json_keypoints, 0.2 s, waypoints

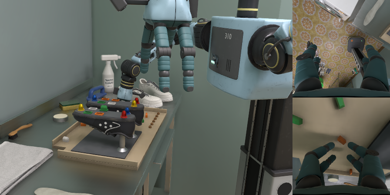R 380 -415 948, 20 -3 -98, 17 98 0, 30, tips 18 -23 131, 19 23 131, -19 22 131, -19 -22 131. L 430 388 1312, 0 0 -100, 0 -100 0, 112, tips 19 66 131, 19 -66 131, -19 -66 131, -19 66 131. Base. Camera 574 853 1413, -23 -93 -28, -97 23 3
{"right": {"points": [356.5, -411.5, 1066.0, 375.6, -439.7, 948.3, 384.3, -390.4, 948.5], "thumb": [18.4, -23.2, 131.1], "index": [18.6, 23.1, 130.9], "middle": [-18.6, 22.3, 131.0], "ring": [-18.6, -22.2, 130.7]}, "left": {"points": [430.3, 387.8, 1431.6, 430.2, 321.9, 1311.7, 430.0, 453.6, 1311.6], "thumb": [18.6, 66.1, 131.0], "index": [18.6, -66.1, 131.0], "middle": [-18.6, -66.1, 131.0], "ring": [-18.6, 66.1, 131.0]}, "base": [0.0, 0.0, 0.000]}

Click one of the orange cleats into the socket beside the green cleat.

{"right": {"points": [342.3, -421.9, 1068.9, 388.4, -424.5, 955.3, 362.7, -380.9, 955.2], "thumb": [17.9, -23.5, 131.2], "index": [18.6, 23.2, 131.0], "middle": [-18.6, 21.9, 130.9], "ring": [-18.6, -22.0, 130.6]}, "left": {"points": [430.4, 388.1, 1431.4, 430.5, 322.2, 1311.4, 430.3, 453.9, 1311.4]}, "base": [-0.1, -0.1, 0.000]}
